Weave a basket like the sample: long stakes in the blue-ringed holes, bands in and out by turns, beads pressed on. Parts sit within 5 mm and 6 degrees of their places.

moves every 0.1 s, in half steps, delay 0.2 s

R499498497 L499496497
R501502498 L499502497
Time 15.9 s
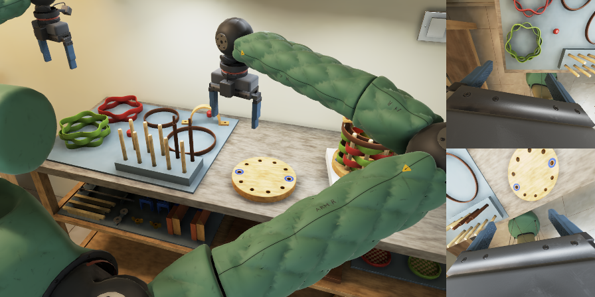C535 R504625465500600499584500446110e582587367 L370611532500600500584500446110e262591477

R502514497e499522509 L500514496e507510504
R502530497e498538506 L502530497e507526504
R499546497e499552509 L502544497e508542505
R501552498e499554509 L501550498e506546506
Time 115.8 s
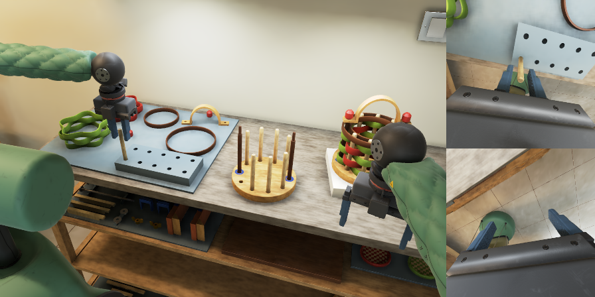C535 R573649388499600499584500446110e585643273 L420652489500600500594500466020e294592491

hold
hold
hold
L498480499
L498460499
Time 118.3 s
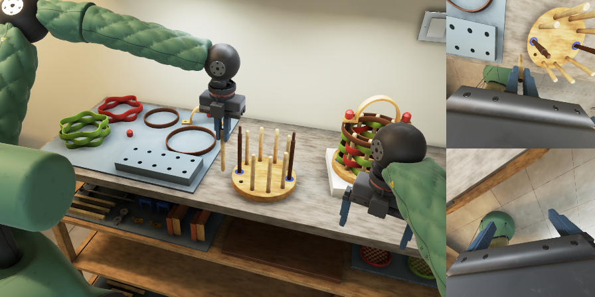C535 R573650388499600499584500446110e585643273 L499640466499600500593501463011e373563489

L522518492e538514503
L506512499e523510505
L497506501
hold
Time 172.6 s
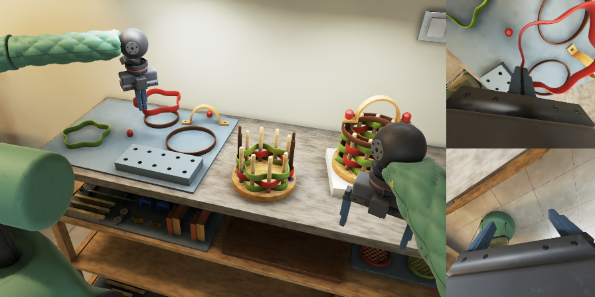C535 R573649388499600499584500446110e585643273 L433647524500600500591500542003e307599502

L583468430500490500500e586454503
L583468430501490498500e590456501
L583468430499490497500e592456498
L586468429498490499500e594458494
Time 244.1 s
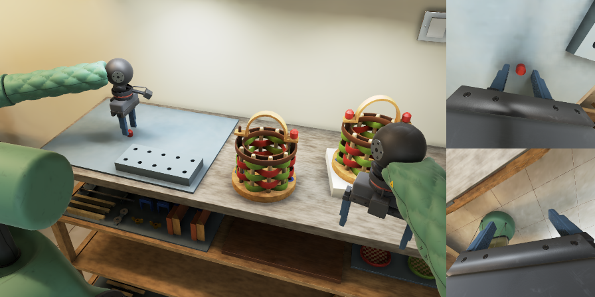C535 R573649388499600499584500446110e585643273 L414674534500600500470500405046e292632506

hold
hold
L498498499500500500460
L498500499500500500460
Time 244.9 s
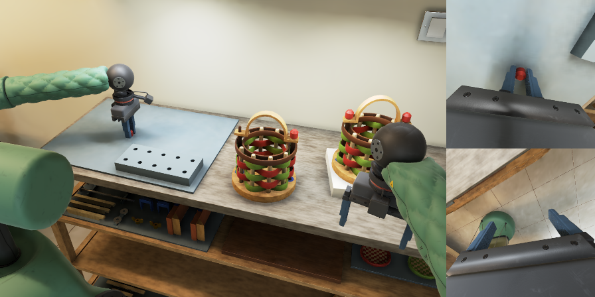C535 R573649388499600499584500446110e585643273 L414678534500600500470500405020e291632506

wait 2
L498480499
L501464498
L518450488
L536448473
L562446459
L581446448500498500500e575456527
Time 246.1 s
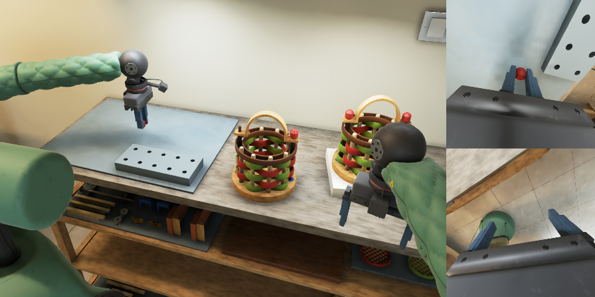C535 R573650388499600499584500446110e585643273 L431662523500600500471500404020e306622511

L590450442e597458515
L590452442498498499500e599458512
L587452442e600458507
L587450442e602460504
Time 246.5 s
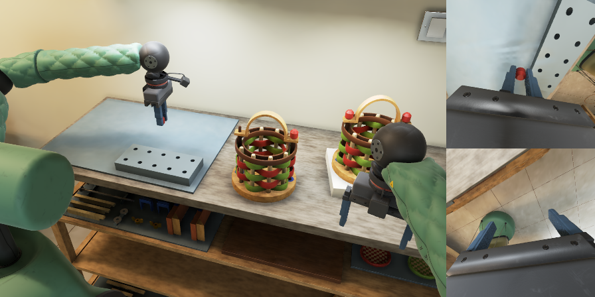C535 R573650388499600499584500446110e585643273 L450652511500600501472501404020e325612514

L587452442500498500500e603462500
L590450442e606460495
L590452442e605462489
L590450442501498498500e607464486
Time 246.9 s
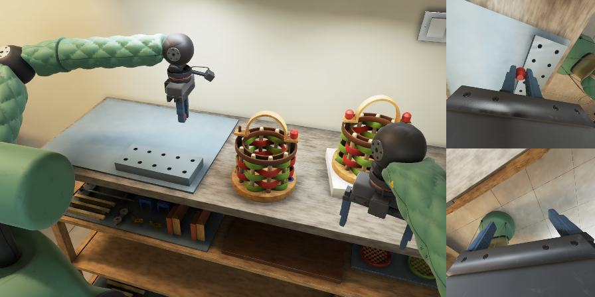C535 R573650388499600499584500446110e585643273 L469643500500600500473500404020e344603514

L586452444e605468482
L588450440e606466476
L587452442e604470472
L584454444498498499500e602472471
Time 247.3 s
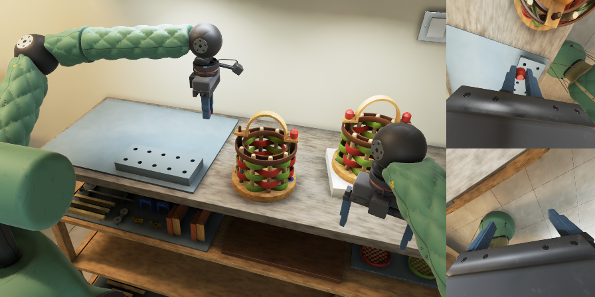C535 R573649388499600499584500446110e585643273 L488633488500600501475500403020e365594511

L566470457e582484477
L547488468e560494484
L521504485501500498500
L505508496
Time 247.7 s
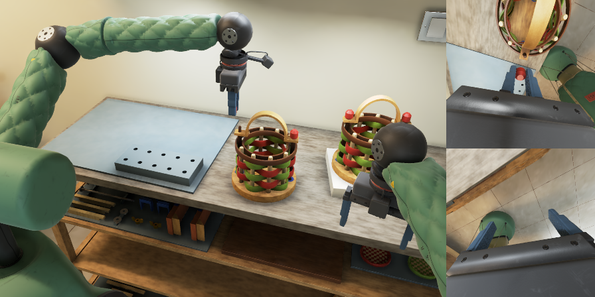C535 R573649388499600499584500446110e585643273 L505625477499600500475500403020e383587505

L496506500
hold
hold
L498498499
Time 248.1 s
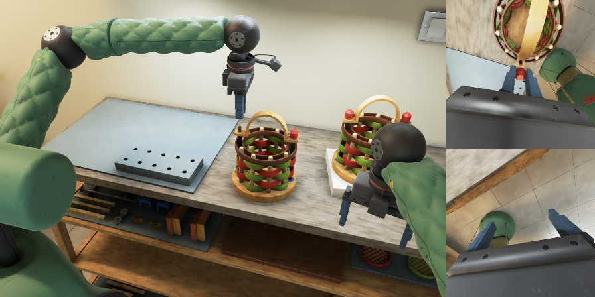C535 R573649388499600499584500446110e585643273 L508626475500600500476500403020e386587504

L498498499
hold
hold
hold
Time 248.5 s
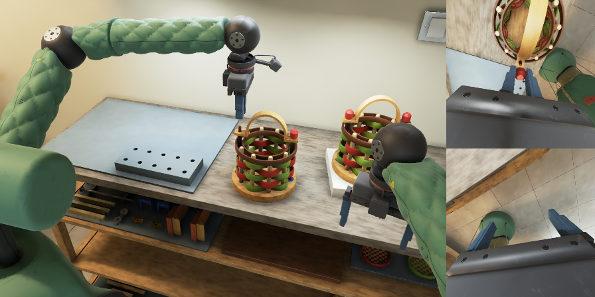C535 R573650388499600499584500446110e585643273 L508626475500600500475500403020e386587504

hold
hold
L496496500
hold
hold
L496498500
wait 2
L498502499
L498506499
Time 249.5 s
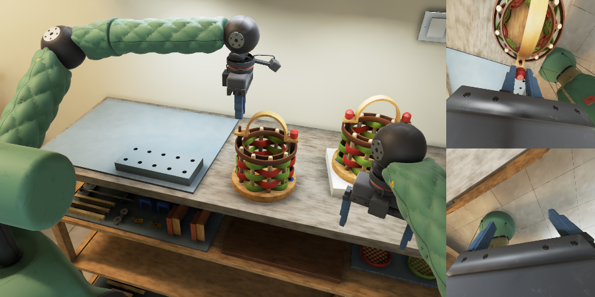C535 R573649388499600499584500446110e585643273 L508626475500600500475500403020e386587504

L498508499
L497508498
L497508498
L496508500
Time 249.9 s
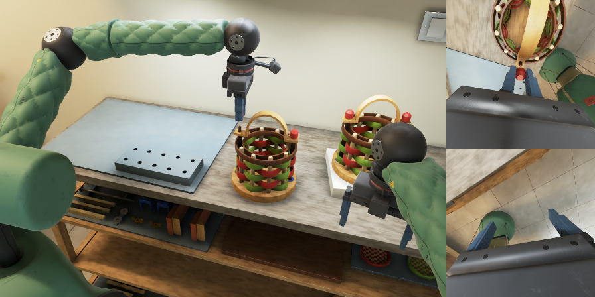C535 R573650388499600499584500446110e585643273 L508628475500600500475500403020e386588505

L497508501
L498510499
L497508498
L497508498
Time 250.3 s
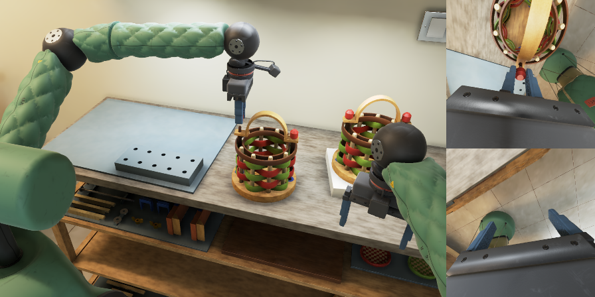C535 R573649388499600499584500446110e585643273 L508630475500600500475500403020e386589505

L497506501
L497508501
L497506501
L496504500
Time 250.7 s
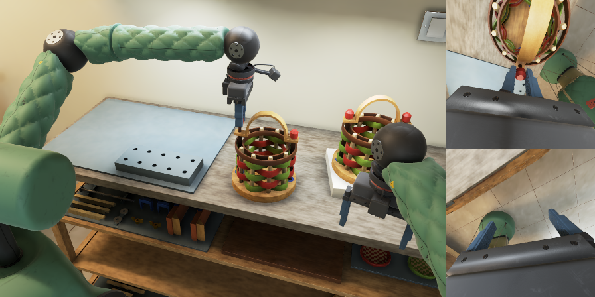C535 R573649388499600499584500446110e585643273 L508633475500600500475500403020e386590506

L497502498
L498504499
L498504499
L497506501
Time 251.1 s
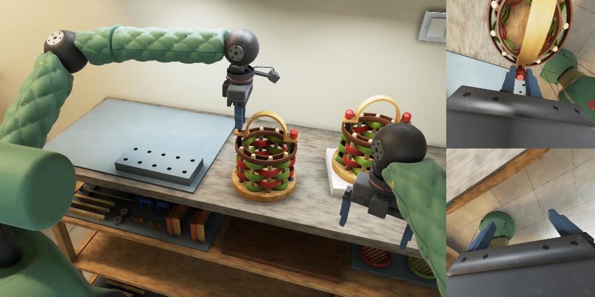C535 R573649388499600499584500446110e585643273 L508634475500600500475500403020e386591506

L496506500
L496506500e510504499
L497504498
L497504498
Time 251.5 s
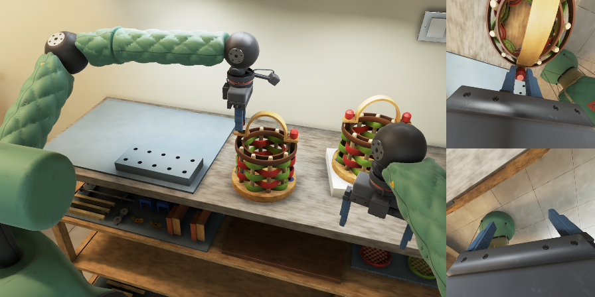C535 R573650388499600499584500446110e585643273 L508636475500600500475500403020e386592507

hold
L497500501
hold
hold
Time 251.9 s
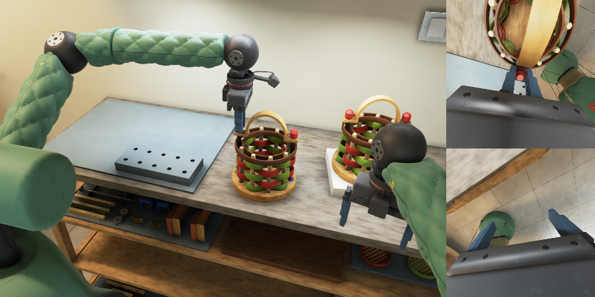C535 R573649388499600499584500446110e585643273 L508637475500600500475500403020e386592507

hold
L498502499
L498506499
L498508499
L497510501
L497514501
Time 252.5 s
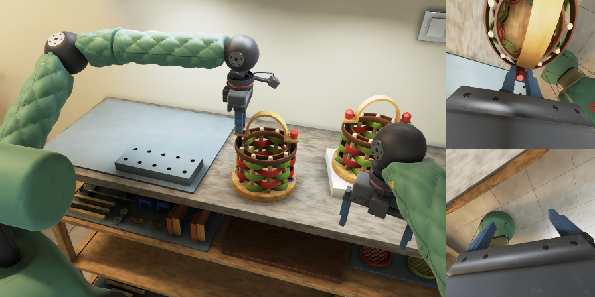C535 R573649388499600499584500446110e585643273 L508638475500600500475500403020e386592507

L497518501
L497498501
hold
hold
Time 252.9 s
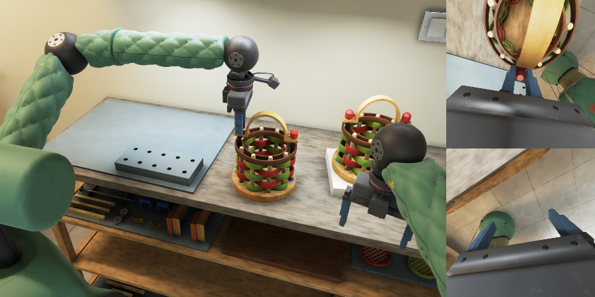C535 R573649388499600499584500446110e585643273 L508638475500600500476500403021e386593507

hold
hold
hold
hold
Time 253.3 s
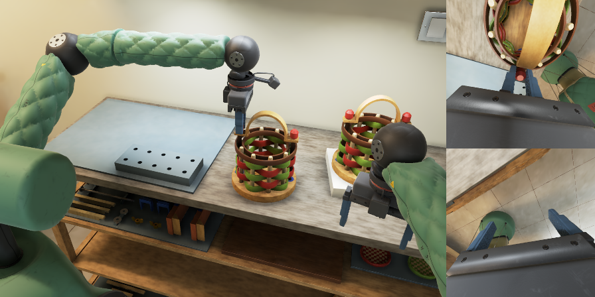C535 R573650388499600499584500446110e585643273 L508638475500600500475500403020e386593507

L497498498500500500511
hold
hold
L497496501
L497488501
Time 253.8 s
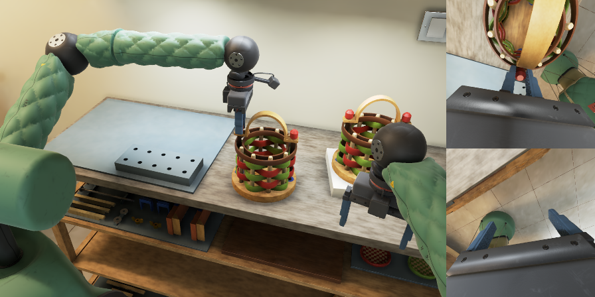C535 R573649388499600499584500446110e585643273 L508638475500600500475500403030e386593507

L498472499
L497450498
L495426497e508474484
L489424491e505468482
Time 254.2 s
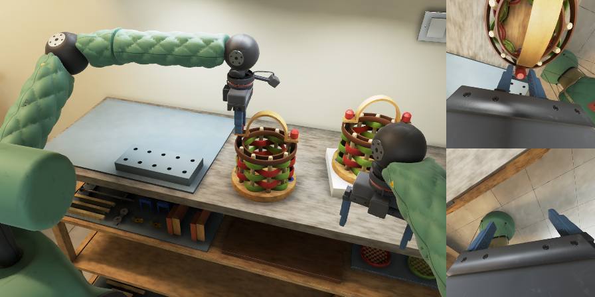C535 R573650388499600499584500446110e585643273 L508636475500600500475500403031e386592507

L482436476
L470462454
L460480429
L464494408500500500534e500482488
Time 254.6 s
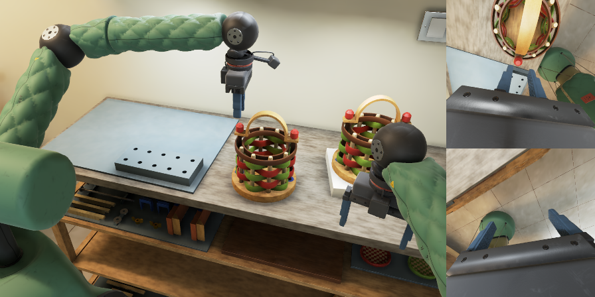C535 R573649388499600499584500446110e585643273 L507623472500600500475500403031e385586503

L476500394e515476481
L493500386e535476475
L506500385e552478472
L518502388e564480467
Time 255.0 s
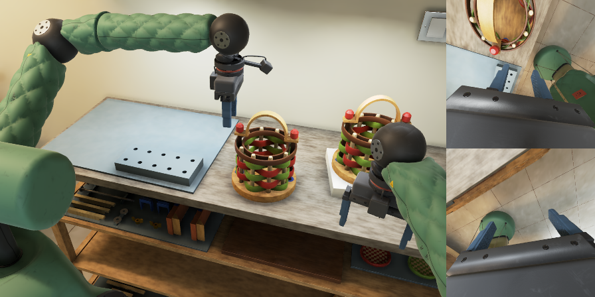C535 R573649388499600499584500446110e585643273 L500621455500600501476501403058e383581501

L524502389e570478462
L526502398e570482462
L526502408e567486462
L519508434
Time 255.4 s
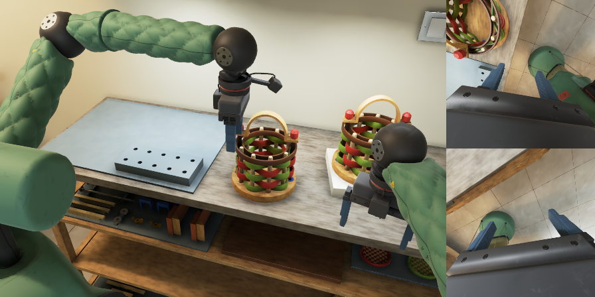C535 R573650388499600499584500446110e585643273 L504621432500600501476501403065e394575494

L508518465
L501520491
L497512501
hold
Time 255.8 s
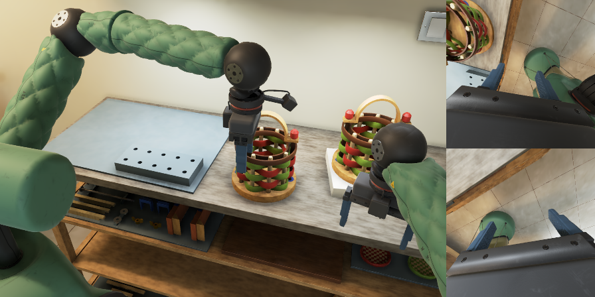C535 R573650388499600499584500446110e585643274 L508624418500600501476501403065e403573488

hold
hold
hold
hold
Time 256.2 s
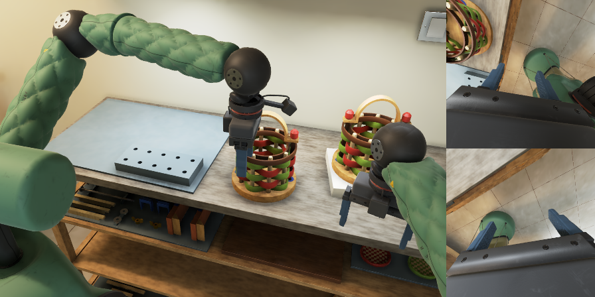C535 R573649388499600499584500446110e585643273 L508626418500600500476500403065e403573488

hold
hold
hold
hold
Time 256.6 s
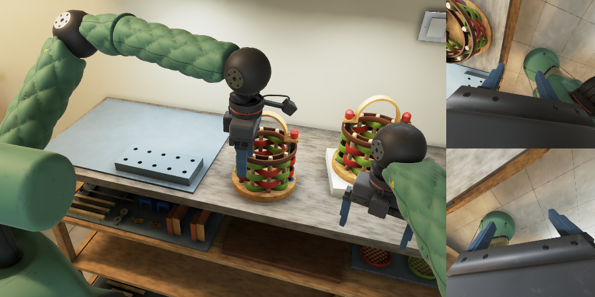C535 R573649388499600499584500446110e585643273 L508626418500600500476500403065e403573488

hold
hold
hold
hold
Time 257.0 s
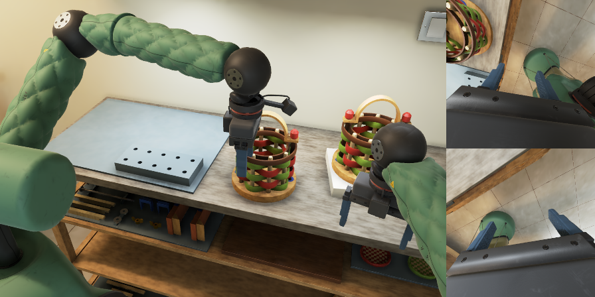C535 R573649388499600499584500446110e585643273 L508626418500600500476500403065e403573488

done
